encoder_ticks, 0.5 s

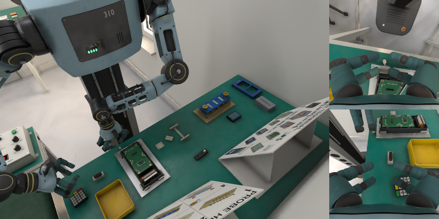R joints -39 46 13 102 100 -75 -17, 253 -291 65, 1 77 -64, 100 -2 0, 34, tips 19 -25 110, 19 25 110, -19 25 109, -19 -25 109. L joints 39 -4 -102 91 39 -87 22, 191 -109 24, 0 0 -100, -17 99 0, 16, tips 19 16 109, 19 -16 109, -19 -16 109, -19 16 109. Torso joints 861. Base. Camera 726 -189 741, -57 37 -73, 60 80 -6
1602,2571,2193,3208,3184,1189,1858,34,19,-25,110,19,25,110,-19,25,109,-19,-25,109,2492,2007,893,3089,2490,1059,2299,16,19,16,109,19,-16,109,-19,-16,109,-19,16,109,861,0,0,2048

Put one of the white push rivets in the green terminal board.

1602,2571,2193,3208,3184,1189,1858,34,19,-25,110,19,25,109,-19,25,109,-19,-25,109,2485,2012,883,3079,2476,1080,2299,16,19,17,109,19,-16,109,-19,-16,109,-19,16,109,861,0,0,2048
